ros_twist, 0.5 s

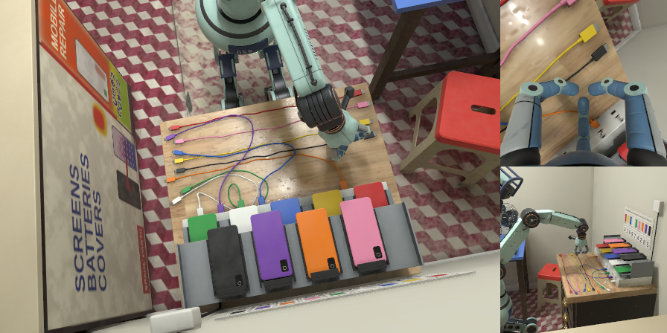R 547 196 45, 4 37 -93, 89 41 20, 16, tips 0 -16 133, 14 8 133, -14 8 133. Base. Camera 867 -41 1054, -28 -2 -96, 17 98 -7

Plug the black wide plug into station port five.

twist: {linear: {x: -0.020, y: 0.088, z: -0.008}, angular: {x: -0.10, y: 0.01, z: 0.49}}
gripper: {position: 0.016}
thumb: {thumb_x: 0.000, thumb_y: 0.000, thumb_z: 0.000}
index: {index_x: 0.000, index_y: 0.000, index_z: 0.000}
middle: {middle_x: 0.000, middle_y: 0.000, middle_z: 0.000}
cmd_vel: {linear: {x: 0.000, y: 0.000}, angular: {z: 0.000}}
